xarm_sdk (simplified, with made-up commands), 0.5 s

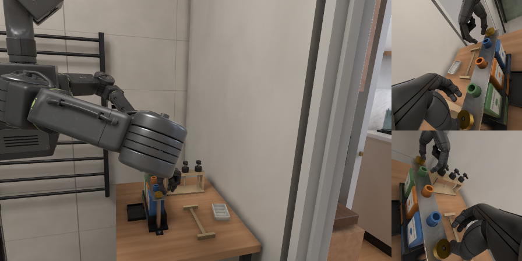R 426 -108 133, 0 0 -100, 88 48 0, 22, tips 8 28 102, 20 62 105, 5 63 105, -9 34 56, -18 33 50. L 451 100 133, 0 0 -100, -68 74 0, 30, tips -3 -20 102, 20 -63 106, 5 -62 105, -9 -34 55, -18 -33 50. Base. Camera 155 -821 517, 45 86 -23, 89 -45 4
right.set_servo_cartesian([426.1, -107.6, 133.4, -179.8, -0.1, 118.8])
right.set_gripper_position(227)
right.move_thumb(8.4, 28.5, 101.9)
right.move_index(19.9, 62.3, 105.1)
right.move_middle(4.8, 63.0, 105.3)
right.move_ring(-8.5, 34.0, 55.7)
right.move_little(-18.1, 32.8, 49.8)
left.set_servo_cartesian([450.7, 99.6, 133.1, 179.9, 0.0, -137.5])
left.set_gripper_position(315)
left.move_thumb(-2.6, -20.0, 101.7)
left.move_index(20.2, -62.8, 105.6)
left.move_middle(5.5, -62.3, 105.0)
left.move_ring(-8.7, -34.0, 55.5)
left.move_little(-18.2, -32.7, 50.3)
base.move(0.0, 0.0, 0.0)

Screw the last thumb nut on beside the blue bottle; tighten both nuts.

right.set_servo_cartesian([409.3, -107.1, 132.9, -179.8, -0.3, 118.9])
right.set_gripper_position(431)
right.move_thumb(12.7, 8.8, 104.5)
right.move_index(19.9, 62.1, 105.1)
right.move_middle(4.8, 63.4, 105.3)
right.move_little(-17.3, 32.9, 49.2)
left.set_servo_cartesian([446.4, 109.0, 133.6, 179.9, -0.2, -137.2])
left.set_gripper_position(260)
left.move_thumb(25.5, -24.8, 102.6)
left.move_middle(5.4, -62.4, 104.9)
left.move_ring(-8.7, -33.3, 55.5)
left.move_little(-18.0, -32.6, 50.4)
base.move(-0.3, -0.3, 0.0)
